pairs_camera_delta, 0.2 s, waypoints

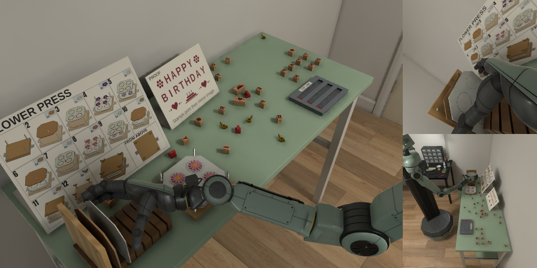R -211 198 825, -68 59 -43, -73 -47 50, 115, tips 19 -37 132, 27 149 133, 6 149 134, -16 150 129. Base. Camera 823, -1 -72 -69

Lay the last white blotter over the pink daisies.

position x=-9 y=+6 z=-6 rotation rx=-0.2 ry=+0.0 rz=+0.4 thumb thumb_x=+0 thumb_y=-1 thumb_z=-1 middle middle_x=+0 middle_y=+1 middle_z=-1 ring ring_x=+0 ring_y=+0 ring_z=+0 | base forward=+0 left=+0 turn_left=+0.0
